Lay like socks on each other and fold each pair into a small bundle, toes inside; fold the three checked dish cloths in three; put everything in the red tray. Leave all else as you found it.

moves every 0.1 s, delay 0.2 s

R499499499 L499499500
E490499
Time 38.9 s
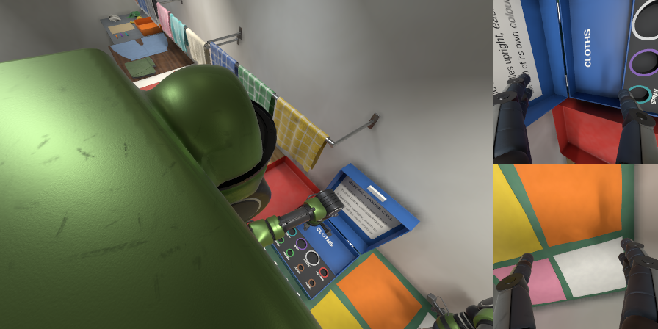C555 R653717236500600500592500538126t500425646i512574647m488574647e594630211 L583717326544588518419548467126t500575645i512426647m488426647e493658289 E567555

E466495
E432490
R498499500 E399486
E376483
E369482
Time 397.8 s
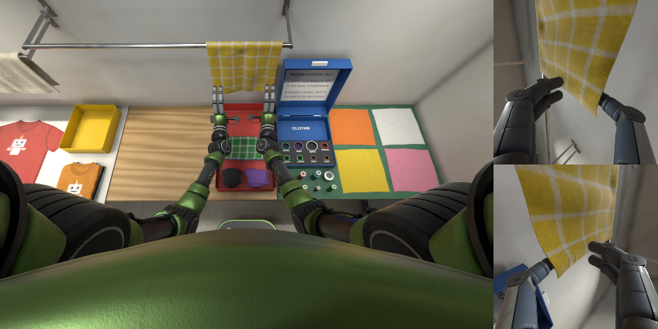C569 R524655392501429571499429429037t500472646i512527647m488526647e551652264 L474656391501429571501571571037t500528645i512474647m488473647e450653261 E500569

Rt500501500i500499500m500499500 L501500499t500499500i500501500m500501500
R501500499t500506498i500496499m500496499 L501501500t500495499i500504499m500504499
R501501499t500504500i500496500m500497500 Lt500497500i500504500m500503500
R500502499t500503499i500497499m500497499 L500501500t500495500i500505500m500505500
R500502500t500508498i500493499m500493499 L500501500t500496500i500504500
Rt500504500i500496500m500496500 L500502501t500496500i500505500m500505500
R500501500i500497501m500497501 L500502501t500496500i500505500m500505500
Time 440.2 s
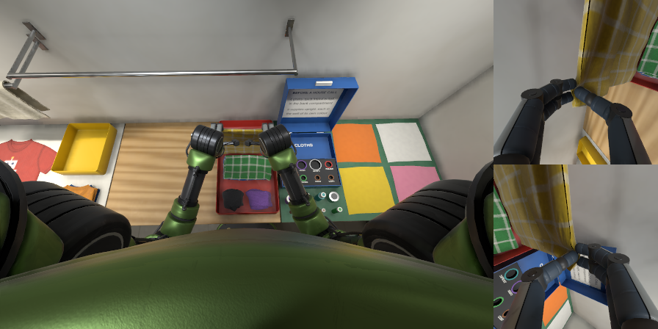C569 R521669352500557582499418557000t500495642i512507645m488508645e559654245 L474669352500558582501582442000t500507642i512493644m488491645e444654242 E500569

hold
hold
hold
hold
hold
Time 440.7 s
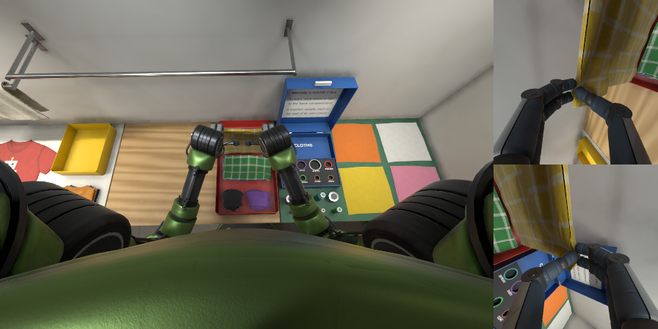C569 R521670352500557582500418557000t500495642i512507645m488508645e558654245 L474669352500558582500582442000t500507642i512493644m488491645e443654242 E500569

hold
hold
hold
hold
hold
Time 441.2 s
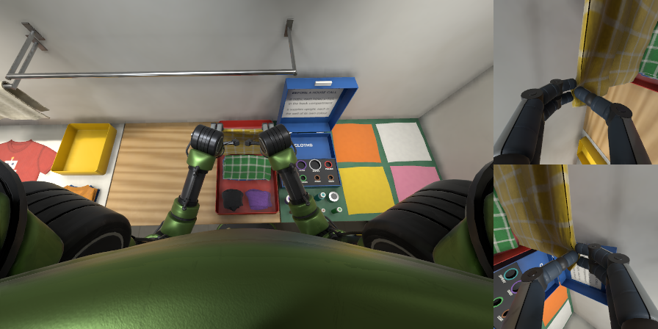C569 R521670352500557582500418557000t500495642i512507645m488508645e558654245 L474669352500558582500582442000t500507642i512493644m488491645e443654242 E500569

hold
hold
hold
hold
hold
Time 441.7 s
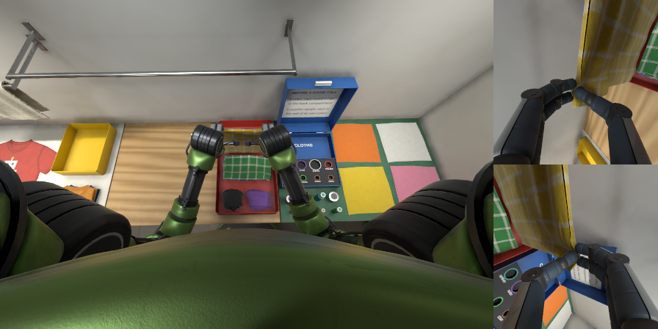C569 R521670352500557582500418557000t500495642i512507645m488508645e558654245 L474669352500558582500582442000t500507642i512493644m488491645e443654242 E500569

hold
hold
hold
R502506503 L502506503
R504513507499500500500 L504513507499500500500
R505519510498500500500 L506519510
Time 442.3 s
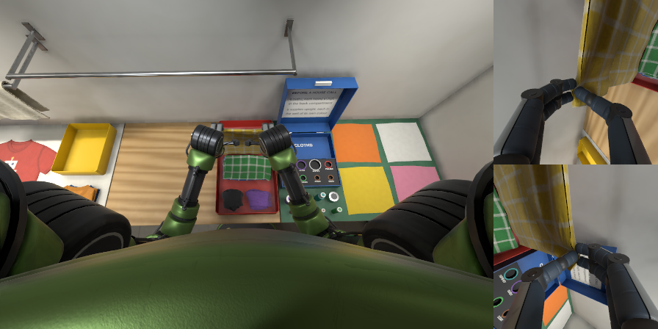C569 R521670352500557582500418557000t500495642i512507645m488508645e558654245 L474669352500558582500582442000t500507642i512493644m488491645e443654242 E500569

R505520511 L506520511498500500500
R505520510498500500500 L506520511
R505519510498500500500 L506519510498500500500
R503517510 L504517510
R502516511 L502516511499500500500
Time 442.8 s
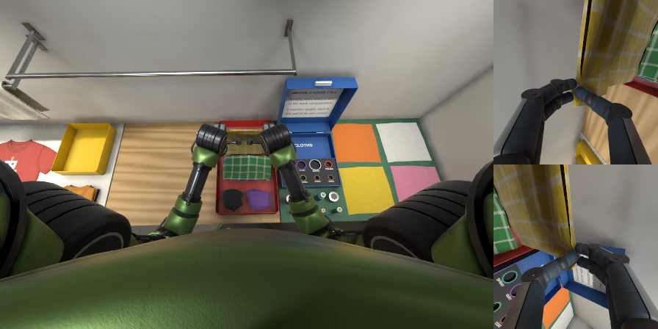C569 R523677356500559581500419559000t500495642i512507645m488508645e557654246 L476677356500559581500581441000t500507642i512493644m488491645e444654245 E500569

R500515511499500500500 L500515511499500500500
R500515511 L500515511
R500514511 L500514512499500500500
R500514512499500500500 L500515512
R500514515 L500514515
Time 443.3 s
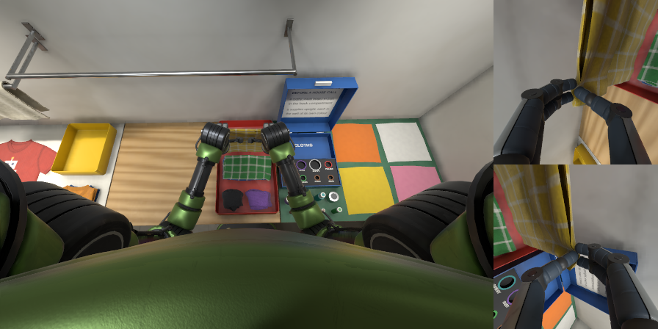C569 R524684362500561579500421561000t500495642i512507645m488507645e556654250 L477684362500561579500579439000t500507642i512493644m488491645e446654249 E500569

R500514519 L500514518
R500514521 L499513521
R500514522 L499514522
R500515520 L500514520
R500515517501500500500 L500515517501500500500t500489495
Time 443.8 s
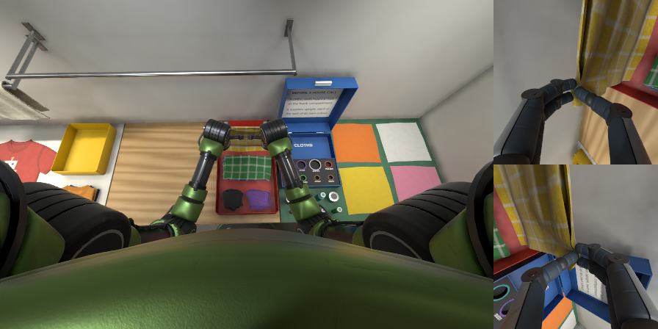C569 R524691369500562579500421562000t500495642i512507645m488507645e554654256 L477691369500561579500579439000t500507642i512493644m488491645e448654255 E500569

R500516515502500500500 L500516515
R500516514 L500517514502500500500
R500516514502500500500 L500516514502500500500
R500516515502500500500 L500517514502500500500
R500517514502500500500 L500516515502500500500
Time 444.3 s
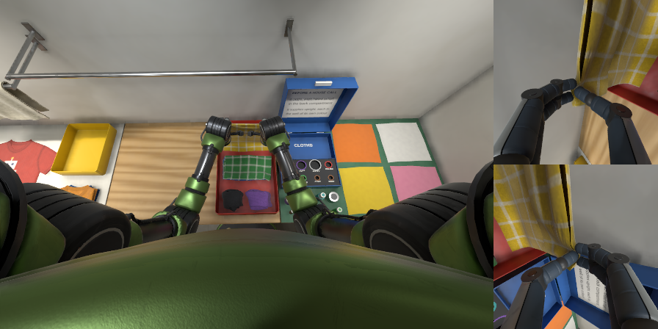C569 R524698377500561580500420561000t500495642i512507645m488507645e552653261 L477698377500561580500580439000t500507642i512493644m488491645e450653261 E500569

R500517514502500500500 L500517515502500500500
R500516514502500501500 L500517514502500500500
R500515513 L500515513
R500510509501500500500 L500510508
R500505504 L500504504
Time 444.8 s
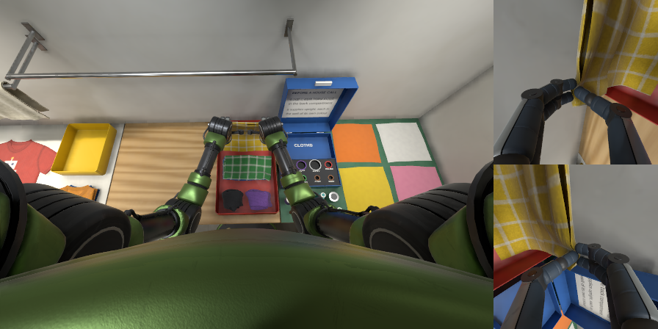C569 R524706384500558581500419558000t500495642i512507645m488507645e550652266 L477705384500558581500581442000t500507642i512493644m488491645e451652266 E500569

hold
hold
hold
R500499499
hold
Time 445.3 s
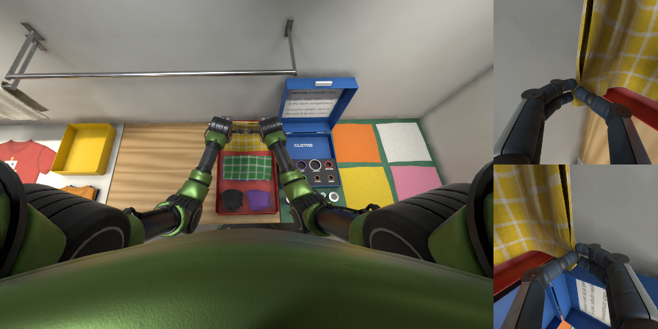C569 R524708386500558582500418558000t500495642i512507645m488507645e550651269 L477708386500558582500582442000t500507642i512493644m488491645e452652268 E500569

hold
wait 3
R500506504501500500500 L499507504502500500500
R500513510502500500500 L499514510
R500519515503500500500 L499520515503501500500
R500520517 L500520516
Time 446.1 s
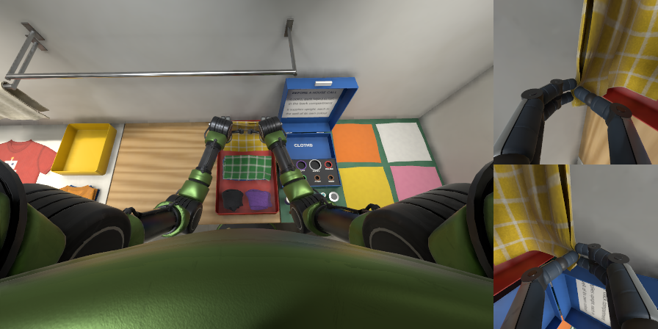C569 R524709387500557582500418557000t500495642i512507645m488507645e550651269 L477709387500557582500582443000t500507642i512493644m488491645e452652269 E500569

R500521516502500500500 L500520516502500500500
R500519515503499500500 L500520515502500500500
R500520514 L500520515503500500500
R500519515503500501500 L500520514503500500500
R500519516502500501500 L500520515503500500500
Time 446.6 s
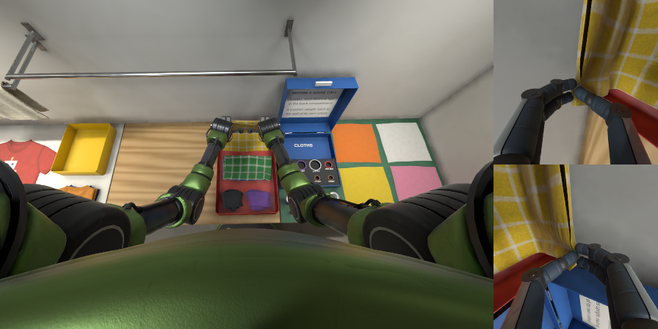C569 R524718394500554584500416554000t500495642i512507645m488507645e548649276 L477718394500555584500584445000t500507642i512493644m488491645e454649276 E500569

R500519515502500500500 L499518514
R500513510 L499513510
R500506504501500500500
hold
hold
